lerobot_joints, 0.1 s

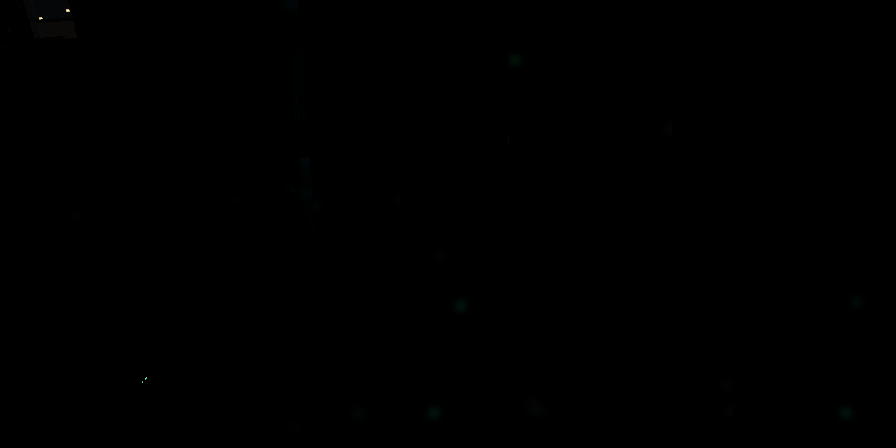R joints 1 6 -1 15 1 34 -91, 559 -214 1161, 0 0 -100, 0 100 0, 126, tips 0 -75 146, 12 74 147, -12 74 147. L joints -27 6 1 17 77 -19 4, 781 158 1520, 85 49 18, 49 -87 1, 126, tips 0 75 145, 12 -74 147, -12 -74 147. Camera 944 -634 1738, -29 84 -46, 95 30 -5
{"right_j1.pos": 1.2, "right_j2.pos": 5.9, "right_j3.pos": -0.7, "right_j4.pos": 15.4, "right_j5.pos": 1.5, "right_j6.pos": 33.6, "right_j7.pos": -90.5, "right_grip.pos": 100, "right_thumb_x.pos": 0.0, "right_thumb_y.pos": -74.9, "right_thumb_z.pos": 145.6, "right_index_x.pos": 11.5, "right_index_y.pos": 73.6, "right_index_z.pos": 146.7, "right_middle_x.pos": -11.5, "right_middle_y.pos": 73.6, "right_middle_z.pos": 146.7, "left_j1.pos": -26.8, "left_j2.pos": 6.4, "left_j3.pos": 1.1, "left_j4.pos": 17.0, "left_j5.pos": 77.4, "left_j6.pos": -18.6, "left_j7.pos": 3.8, "left_grip.pos": 100, "left_thumb_x.pos": 0.0, "left_thumb_y.pos": 75.4, "left_thumb_z.pos": 145.3, "left_index_x.pos": 11.5, "left_index_y.pos": -74.1, "left_index_z.pos": 146.5, "left_middle_x.pos": -11.5, "left_middle_y.pos": -74.1, "left_middle_z.pos": 146.5}

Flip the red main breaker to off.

{"right_j1.pos": 1.3, "right_j2.pos": 5.9, "right_j3.pos": -0.7, "right_j4.pos": 15.4, "right_j5.pos": 1.5, "right_j6.pos": 33.6, "right_j7.pos": -90.5, "right_grip.pos": 100, "right_thumb_x.pos": 0.0, "right_thumb_y.pos": -74.9, "right_thumb_z.pos": 145.6, "right_index_x.pos": 11.5, "right_index_y.pos": 73.6, "right_index_z.pos": 146.8, "right_middle_x.pos": -11.5, "right_middle_y.pos": 73.6, "right_middle_z.pos": 146.8, "left_j1.pos": -26.3, "left_j2.pos": 5.4, "left_j3.pos": -1.0, "left_j4.pos": 18.4, "left_j5.pos": 78.7, "left_j6.pos": -19.1, "left_j7.pos": 7.2, "left_grip.pos": 100, "left_thumb_x.pos": 0.0, "left_thumb_y.pos": 75.2, "left_thumb_z.pos": 145.4, "left_index_x.pos": 11.5, "left_index_y.pos": -74.1, "left_index_z.pos": 146.5, "left_middle_x.pos": -11.5, "left_middle_y.pos": -74.1, "left_middle_z.pos": 146.5}
